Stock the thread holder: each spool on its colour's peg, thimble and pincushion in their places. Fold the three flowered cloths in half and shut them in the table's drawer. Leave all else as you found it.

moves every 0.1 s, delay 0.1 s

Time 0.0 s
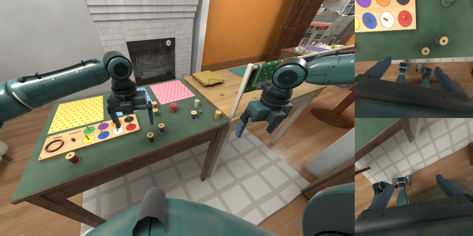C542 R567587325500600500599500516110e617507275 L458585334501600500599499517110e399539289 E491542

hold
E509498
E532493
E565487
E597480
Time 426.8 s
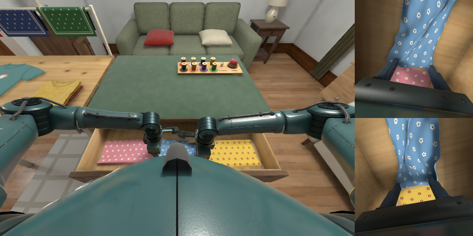C552 R521642307500600500498500600070e594564298 L475641313500600500502500400078e405563298 E500552

R498491501 L502491498
R498491501 L503490498
R497490501 L504490498
R497491501 L504491498
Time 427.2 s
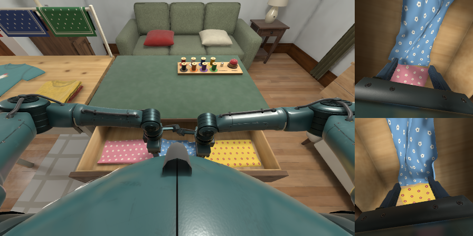C552 R521638307500600500499500600070e594563299 L476636312500600500502500400078e405561299 E500552

R497492501 L503492498
R498494500 L502493498
R499496500 L501496499
L501498499
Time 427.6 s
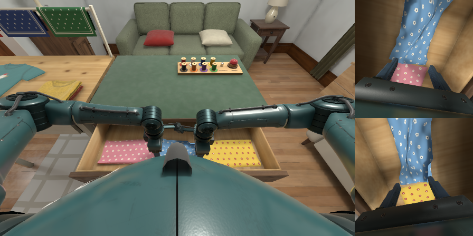C552 R519634308500600500498500600070e593561300 L477633311500600500502500400078e406560299 E500552

R500499500
L500500500
hold
hold
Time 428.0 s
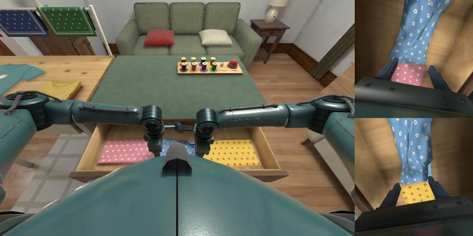C552 R519634308500600500498500600070e593561300 L478632311500600500502500400078e406560300 E500552

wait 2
R500501500500500500492 L500501500500500500494
R500503499500500500483 L500503500501500500488
R500505498 L499506500
R501506497500499500492 L499507500500500500497
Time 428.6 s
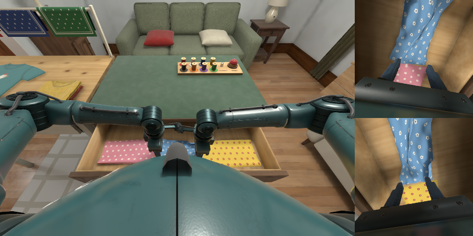C552 R519634307500600500498500600053e593561300 L478633311500600501502501400066e406560299 E500552

R501508496 L498508501
R501509495 L499510501
R501510496 L499511501
R501510498 L499510500
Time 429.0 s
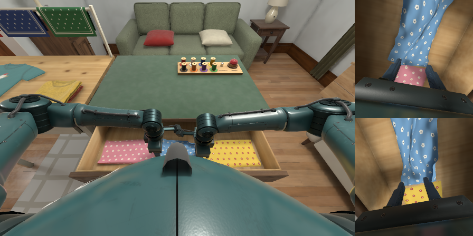C552 R520638305500600500497500600048e593563299 L477637311499600501502501400063e406562299 E500552

R501510499 L499510500
R500510499 L500510500
R500509499 L500509500
R500507500 L500508500
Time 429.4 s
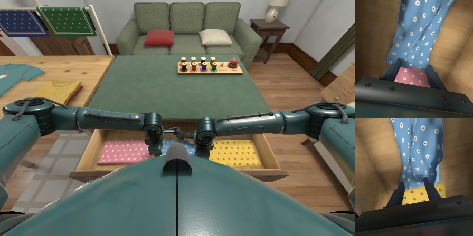C552 R520642305500600500498500600048e593565298 L477641311500600501502501400063e406564298 E500552

R500505500 L500506500
R500504500 L500503500
L500501500
hold
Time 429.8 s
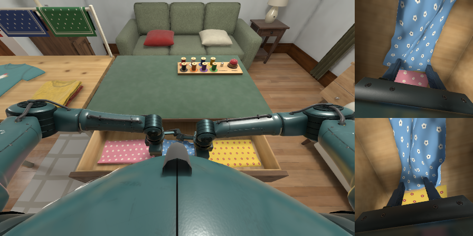C552 R520644305500600500498500600048e593566298 L477643311499600501502501400063e407565298 E500552

hold
R500501500 L500502500500500499500
R500504500 L500504500
R500507500 L500506501
R500508500 L500508500
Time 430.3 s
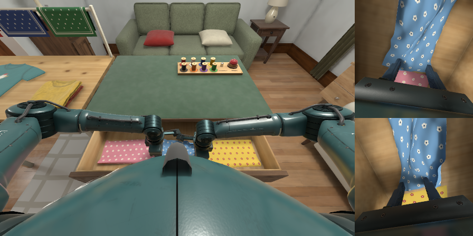C552 R520645305500600501498499600048e592567298 L477644311500600501502501400063e406566298 E500552

R500509500499500500500 L500509500
hold
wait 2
R500508499 L500508500
hold
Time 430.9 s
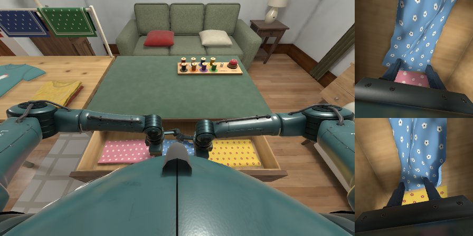C552 R520645306500600501498499600048e592567299 L477644312500600501502501400063e407566298 E500552

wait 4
L499508500501499500503
R502508500 L498508500
R503508500499500500503 L498508499500500500500
R504508500 L497508500
